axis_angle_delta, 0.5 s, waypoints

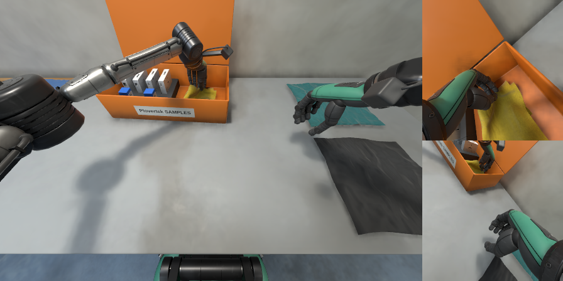R 448 -249 98, -2 0 -100, 93 37 -1, 29, tips 15 25 124, 21 69 125, 4 69 125, -13 69 122, -27 72 109. L 709 38 37, 0 2 -100, -100 8 0, 0, tips 16 -46 122, 23 -58 125, 3 -56 124, -13 -52 122, -27 -55 110. Base. Head 0 38. Camera 198 0 367, 60 0 -80, 0 -100 0

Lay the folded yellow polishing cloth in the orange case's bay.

right position: 0.0 0.0 0.0; gripper: 2.9; thumb: 0.0 0.0 0.0; index: 0.0 0.0 0.0; middle: 0.0 0.0 0.0; ring: 0.0 0.0 0.0; little: 0.0 0.0 0.0
left position: 0.2 0.0 -0.3; rotation: -0.44 0.14 -0.89 0.7; thumb: 0.3 -2.3 -1.2; index: -0.4 1.8 -0.7; middle: 0.1 0.7 -0.4; ring: 0.0 -0.1 0.0; little: -0.1 -0.1 0.0
base: 0.0 0.0 0.0
head: 1.0 0.3
